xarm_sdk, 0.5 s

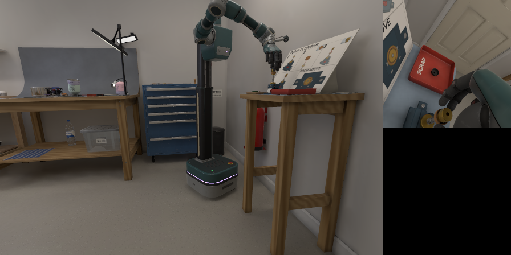R 592 -96 992, 0 1 -100, 76 -65 0, 26, tips 15 26 124, 24 67 125, 7 67 125, -10 40 66, -21 39 60. Base. Camera 1120 -1039 884, -79 58 -20, 59 80 -2
arm.set_servo_cartesian([592.1, -95.7, 991.6, -179.9, -0.4, 49.7])
arm.set_gripper_position(226)
arm.move_thumb(15.0, 26.5, 124.2)
arm.move_index(24.0, 66.6, 125.3)
arm.move_middle(6.7, 67.4, 125.0)
arm.move_ring(-9.8, 40.5, 66.0)
arm.move_little(-21.1, 38.9, 59.9)
base.move(0.0, 0.0, 0.0)

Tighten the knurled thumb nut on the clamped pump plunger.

arm.set_servo_cartesian([590.1, -97.5, 992.3, -180.3, -0.3, 108.1])
arm.move_thumb(15.0, 26.6, 124.2)
arm.move_index(23.5, 67.3, 124.7)
arm.move_middle(6.7, 67.4, 124.9)
arm.move_ring(-9.8, 40.6, 65.7)
arm.move_little(-20.9, 38.8, 59.9)
base.move(-0.2, 0.0, 0.0)
